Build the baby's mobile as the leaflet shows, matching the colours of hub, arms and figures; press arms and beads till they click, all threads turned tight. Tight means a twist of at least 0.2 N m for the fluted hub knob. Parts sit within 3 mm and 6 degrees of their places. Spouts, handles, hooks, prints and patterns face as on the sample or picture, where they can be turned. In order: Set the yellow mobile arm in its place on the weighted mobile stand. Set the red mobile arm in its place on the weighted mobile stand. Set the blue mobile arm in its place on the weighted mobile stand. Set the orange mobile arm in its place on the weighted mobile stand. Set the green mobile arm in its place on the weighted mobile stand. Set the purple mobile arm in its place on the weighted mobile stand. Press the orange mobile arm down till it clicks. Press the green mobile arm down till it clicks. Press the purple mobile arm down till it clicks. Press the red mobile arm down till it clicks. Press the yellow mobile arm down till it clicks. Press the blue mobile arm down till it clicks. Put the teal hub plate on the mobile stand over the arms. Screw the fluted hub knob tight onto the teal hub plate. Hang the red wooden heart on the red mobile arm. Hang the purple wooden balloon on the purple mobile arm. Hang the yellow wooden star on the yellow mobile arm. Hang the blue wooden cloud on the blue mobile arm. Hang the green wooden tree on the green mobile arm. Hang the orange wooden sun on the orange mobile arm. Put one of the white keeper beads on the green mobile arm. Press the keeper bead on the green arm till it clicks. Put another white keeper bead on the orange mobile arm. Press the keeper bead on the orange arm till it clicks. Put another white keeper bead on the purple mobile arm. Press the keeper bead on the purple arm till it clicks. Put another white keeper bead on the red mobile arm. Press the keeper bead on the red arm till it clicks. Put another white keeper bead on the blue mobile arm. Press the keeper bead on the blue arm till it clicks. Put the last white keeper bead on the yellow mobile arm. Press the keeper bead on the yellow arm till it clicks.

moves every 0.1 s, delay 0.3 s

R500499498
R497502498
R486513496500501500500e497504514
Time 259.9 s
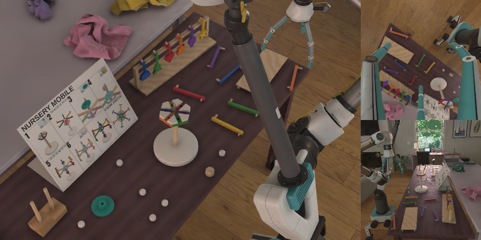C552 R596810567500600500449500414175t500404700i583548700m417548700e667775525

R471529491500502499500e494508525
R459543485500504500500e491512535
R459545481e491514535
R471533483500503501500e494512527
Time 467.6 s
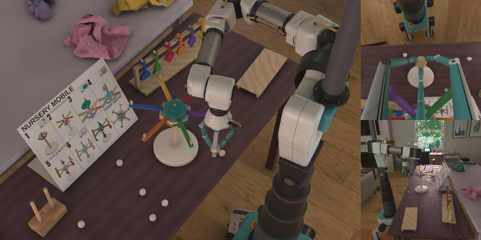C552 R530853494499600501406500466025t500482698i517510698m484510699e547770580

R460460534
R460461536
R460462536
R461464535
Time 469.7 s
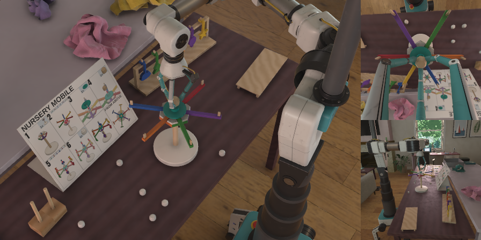C552 R497826522500600500406500466025t500481698i517510698m483509699e556755588

hold
hold
R500502498500512499500t500511497i487491496m515492495
R500502498500526499500t500509498i490492497m512493496e501499501
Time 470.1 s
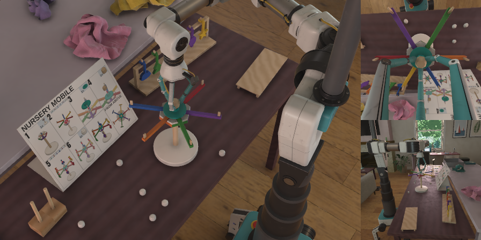C552 R497829522500600500406500466025t500481698i516510698m483509699e556756588

R501502498500546500500t500507498i491494497m510494496
R501502498500560500500t500506499i492495498m508495497
R501502498500570500500i493496499m507495498
R501502498500574500500t500505499m507495498
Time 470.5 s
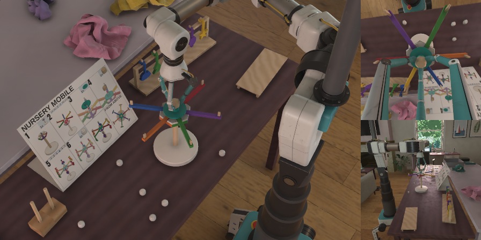C552 R497829522500600500403500477025t500481699i517509698m484509699e556756588

R501502498500575500500i494496498m506496498
R501502498500575500500e503500502
R501502498500575500500i494497498
R501502498500575500500t500504499
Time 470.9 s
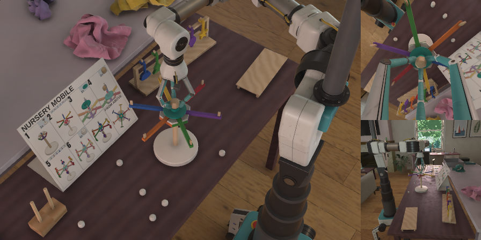C552 R497829522500600500413500549026t500481699i517509699m483510698e556756588

R501502498500576500500m505495499
R501501498500576500500e502500501
R501501498500576500500
R501501497500575500500
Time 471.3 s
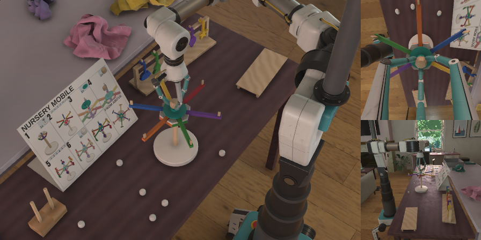C552 R497829522500600500471500596026t500481699i517509699m483510698e556755588

R501501497500575500500
R500501498500575500500e501499501
R500501498500575499500i494497499m505498498
R500501498500575499500
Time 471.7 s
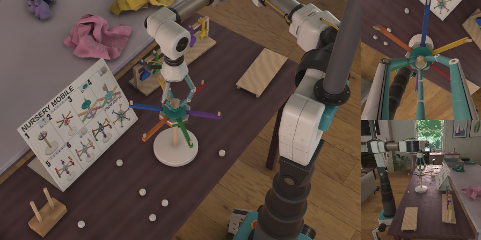C552 R497829522500600500564500577026t500481699i518509699m483509699e556755588

R500501498500576500500
R500501498500576500500
R501500499500576500500i492498498m503497499e502498501
R500500499500575500500
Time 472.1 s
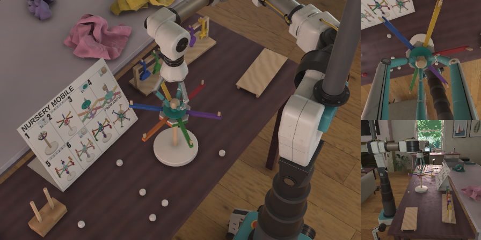C552 R497829522500600500600500502026t500481699i519509699m484509698e556755588

R500500499500575500500
R501500498500575500500
R501500499500575500500
R501500498500573500500e501500501
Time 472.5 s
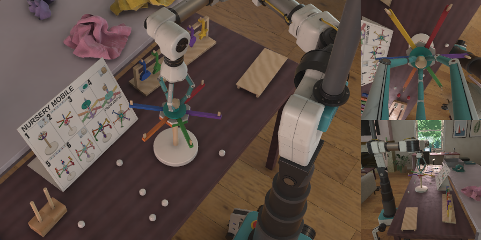C552 R497829522500600500573500432026t500481699i518509699m484509698e556754588

R500500498500563500500
R500500498500549500500m505499499
R500500498499531500500
Ri494497498
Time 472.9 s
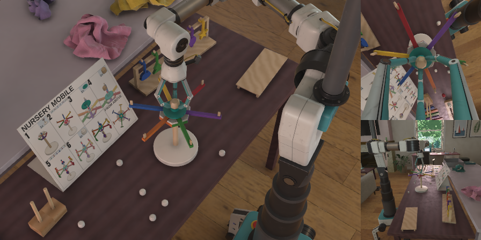C552 R497829522500600500494500400026t500481699i518510699m483508698e556754588

hold
hold
hold
R501499498500488500500t500503499i495498499m503499499
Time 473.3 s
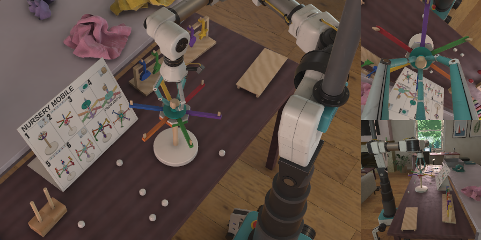C552 R497829522500600500444500417026t500481699i518509699m483509698e556754588

R502497497500474500500t500501500i498499500m501500500
R502497497500456500500t500499500i501500500m500501500
R501498498500442500500i502500500m500501500e502499501
R501498498500433500500t500498500i503500500m500501500
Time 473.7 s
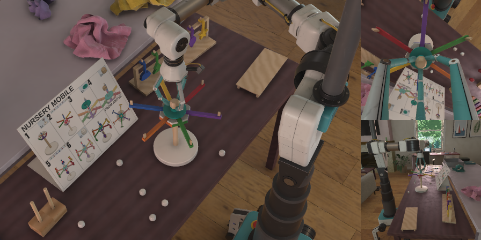C552 R497829522500600500442500418026t500480699i518509699m483509698e556754588

R500498499500429500500t500498500i503501500m498501500
R500499498500428500500t500497500i503502500m497502500
R500499499501428500500
R500499498501428500500t500498500m498502500
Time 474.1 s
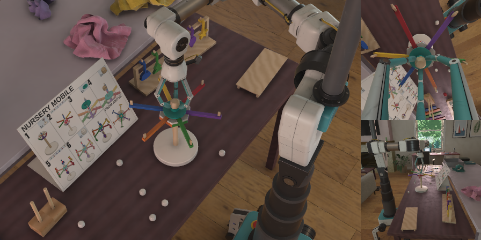C552 R497829522500600500501500400030t500478699i519510699m482510699e556754588

R501499499500428501500t500498500i501501500e502501501
R501499499500428500500i501501500m499501500
R501499499500428500500
R500499499500428500500i500501500
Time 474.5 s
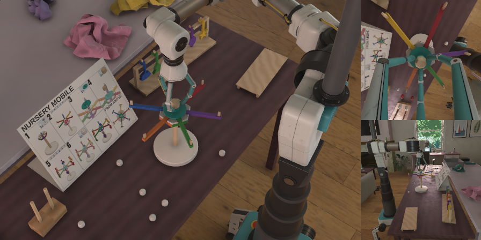C552 R497829522500600500568500426036t500475699i522512699m479511699e556755588

R500499498500428500500m499501500
R500499499500428501500e503501502
R501499499500428501500
R501499499500428500500
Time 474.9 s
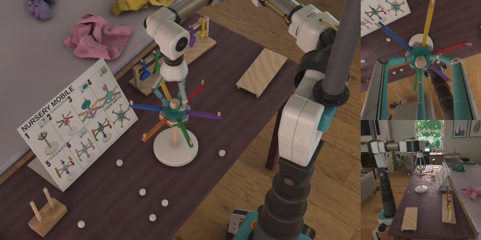C552 R497829522500600500599500512039t500474699i523513699m478513699e556755588

R501499498500428500500
R500499498500428500500e501500500
R500499498500428500500
R500499499500428500500
